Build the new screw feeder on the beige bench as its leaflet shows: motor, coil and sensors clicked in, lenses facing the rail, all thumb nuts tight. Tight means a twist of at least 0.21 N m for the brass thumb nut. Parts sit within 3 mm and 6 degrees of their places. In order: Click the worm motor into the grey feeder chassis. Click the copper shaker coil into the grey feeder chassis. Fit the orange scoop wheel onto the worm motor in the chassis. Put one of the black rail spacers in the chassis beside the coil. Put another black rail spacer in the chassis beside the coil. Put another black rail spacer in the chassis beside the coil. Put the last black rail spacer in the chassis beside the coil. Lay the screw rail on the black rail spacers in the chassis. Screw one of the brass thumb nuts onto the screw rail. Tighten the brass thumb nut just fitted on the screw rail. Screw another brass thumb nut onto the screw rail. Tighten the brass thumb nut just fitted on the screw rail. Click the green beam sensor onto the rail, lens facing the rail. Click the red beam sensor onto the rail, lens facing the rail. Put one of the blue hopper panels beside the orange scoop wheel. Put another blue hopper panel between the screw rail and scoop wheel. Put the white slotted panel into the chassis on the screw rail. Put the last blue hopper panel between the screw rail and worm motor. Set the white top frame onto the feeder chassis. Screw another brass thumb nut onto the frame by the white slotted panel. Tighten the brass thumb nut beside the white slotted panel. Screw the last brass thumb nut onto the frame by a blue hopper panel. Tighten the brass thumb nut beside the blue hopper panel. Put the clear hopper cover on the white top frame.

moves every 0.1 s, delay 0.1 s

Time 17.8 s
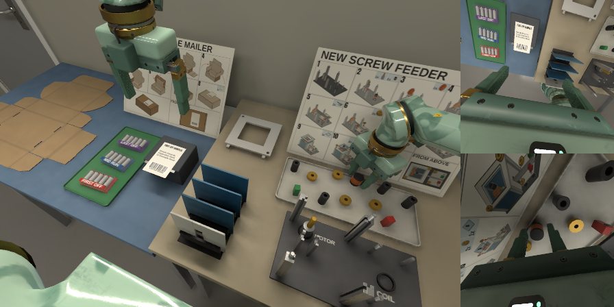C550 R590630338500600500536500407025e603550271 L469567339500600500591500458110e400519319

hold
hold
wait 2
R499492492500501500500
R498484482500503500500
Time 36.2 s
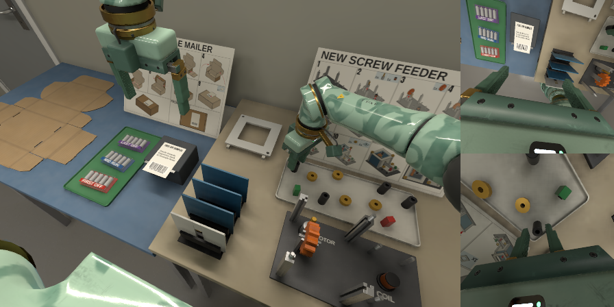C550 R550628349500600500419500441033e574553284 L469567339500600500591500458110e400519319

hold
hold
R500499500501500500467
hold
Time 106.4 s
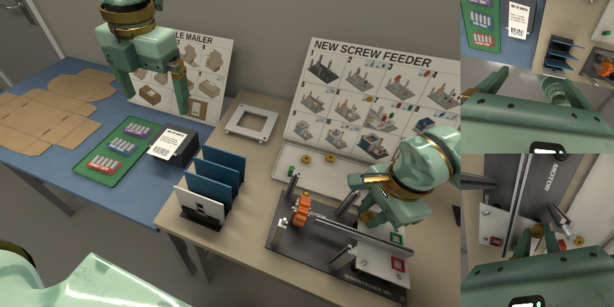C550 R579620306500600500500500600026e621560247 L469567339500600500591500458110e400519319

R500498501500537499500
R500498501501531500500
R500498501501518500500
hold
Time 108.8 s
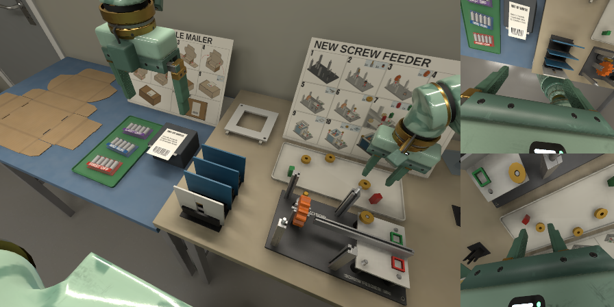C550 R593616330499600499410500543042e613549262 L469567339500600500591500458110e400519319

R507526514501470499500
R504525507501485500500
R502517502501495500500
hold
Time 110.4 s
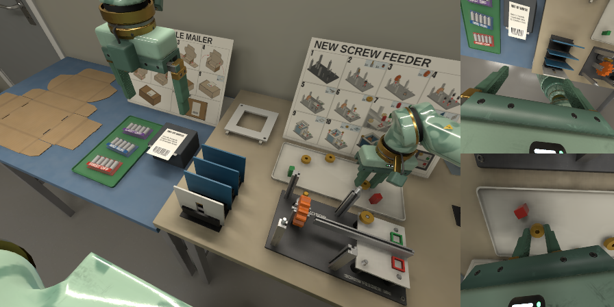C550 R595631335500600500401500516027e607557266 L469567339500600500591500458110e400519319

hold
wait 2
R499489498
R498478495500497500500
R494469487500484500500
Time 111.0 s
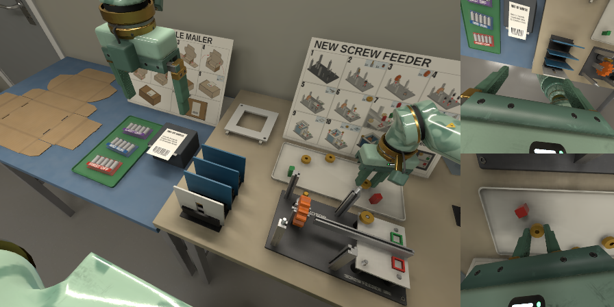C550 R595628334500600500401500516027e608556266 L469567339500600500591500458110e400519319

R490467478500470500500
R487472472499460500500
R486480470498456500500
R486486471498455501500
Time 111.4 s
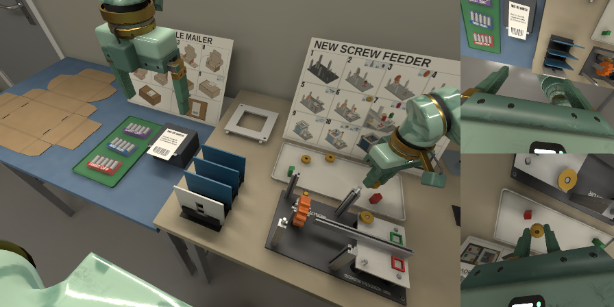C550 R590616324501600501407501464027e617545259 L469567339500600500591500458110e400519319

R486490471499455501500
R487492472499454500500
R487493472499454500500
R487495473499454500500
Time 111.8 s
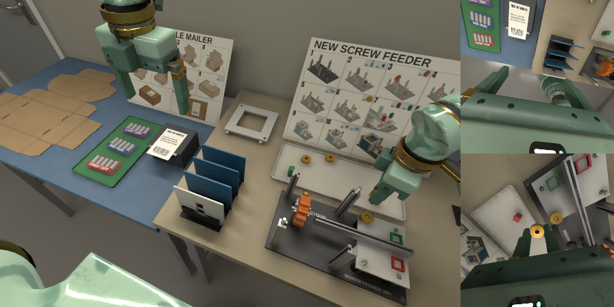C550 R584612313501600501448501415027e621540253 L469567339500600500591500458110e400519319

R487496473499455501500
R487495472499455501500
R486495471499455500500
R485496471500454500500
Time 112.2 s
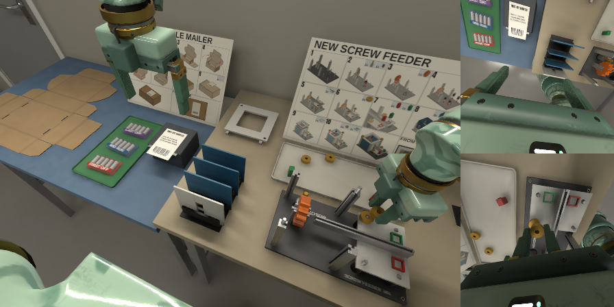C550 R578610302500600501511501401027e624536249 L469567339500600500591500458110e400519319

R485497469499455500500
R484500465499456500500
R483503464499459500500
R486510471499471500500
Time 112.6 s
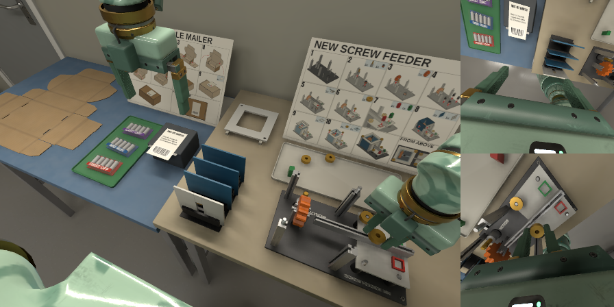C550 R571611288500600501568500426027e625533246 L469567339500600500591500458110e400519319

R491514482499484500500
R496510491
R499504497500499501500
R500500499
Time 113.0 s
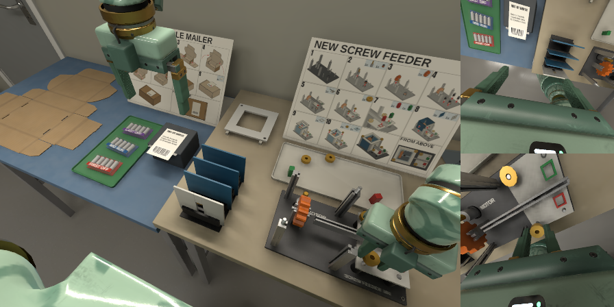C550 R569615283500600500578499437027e625534246 L469567339500600500591500458110e400519319

hold
hold
R500501500
R501503500
R501507500
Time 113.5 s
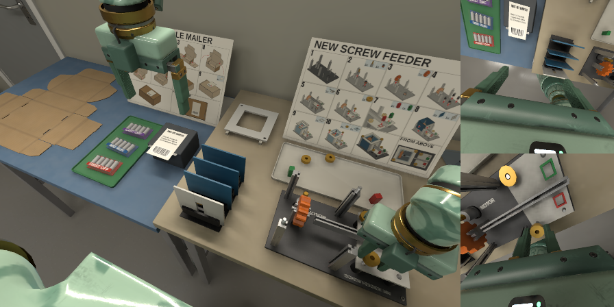C550 R569615283500600500577500437027e625535245 L469567339500600500591500458110e400519319

R500510500
hold
R500503499
R500500499
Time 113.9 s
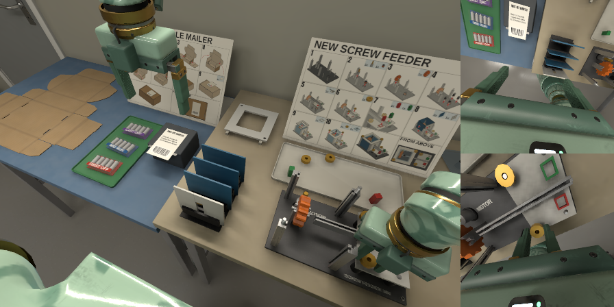C550 R569618283500600500577500437027e625536246 L469567339500600500591500458110e400519319

hold
hold
R500503500
R500506500500503500500
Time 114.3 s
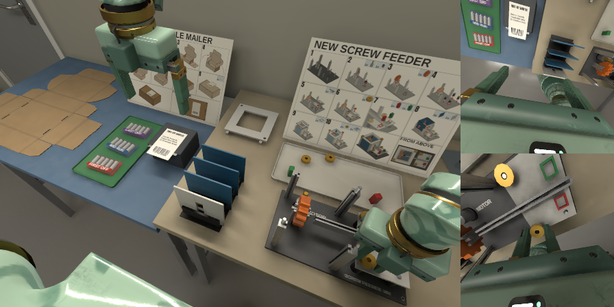C550 R569618283500600500577500437027e625537246 L469567339500600500591500458110e400519319

R500505500500521500500
R500502500500541499500
R500501500500552499500
R500501500500554500500
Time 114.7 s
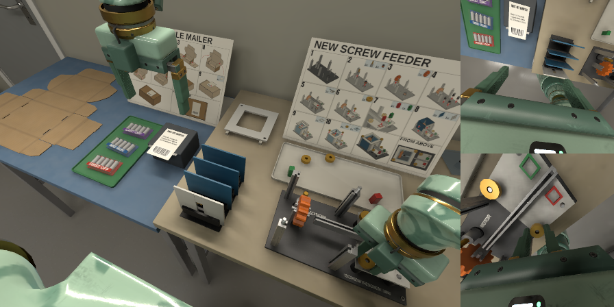C550 R569620284500600500548500412027e625540246 L469567339500600500591500458110e400519319

R500501499500554500500
R500501499500555500500
R499501499500555500500
R499501499500555500500
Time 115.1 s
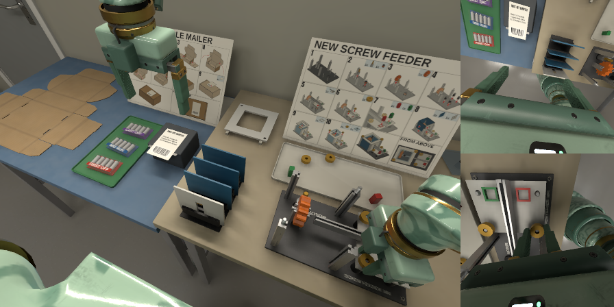C550 R569620284500600500463500407027e626547243 L469567339500600500591500458110e400519319

R499501499500554500500
R499501499500554500500
R499501499500554500500
R499501499500555501500
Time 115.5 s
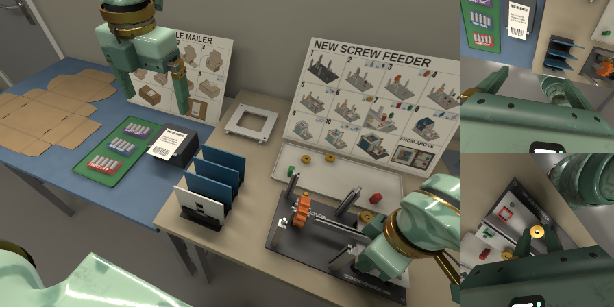C550 R569620284500600500409500459027e626553241 L469567339500600500591500458110e400519319

R499500499500555501500
R499500499500554500500
R498500499500554500500
R498500499500555501500
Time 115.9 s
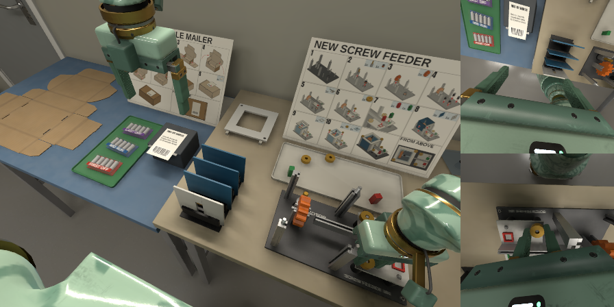C550 R569620284500600500406500535027e626559239 L469567339500600500591500458110e400519319

R498500499500555501500
R498500499500554500500
R498500499500554501500
R498500499500554501500
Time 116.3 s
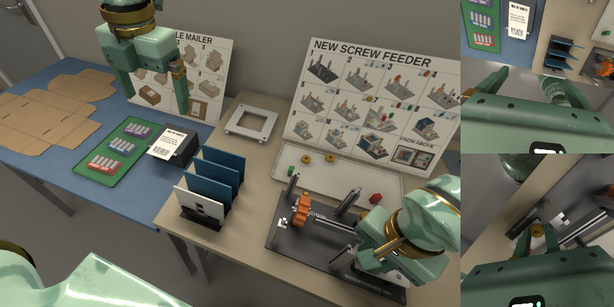C550 R570620284501600500450500587027e625564237 L469567339500600500591500458110e400519319

R498500499500554501500e495512497
R497500500500554501500e497507498
R497500500500555501500e499502500
R497500500500551501500
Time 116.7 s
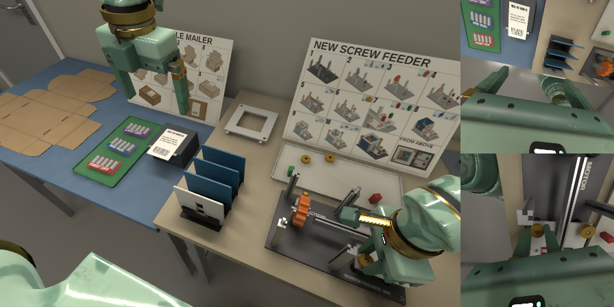C550 R570620284500600500535500594027e623569236 L469567339500600500591500458110e400519319

R498500500500533501500
hold
hold
hold
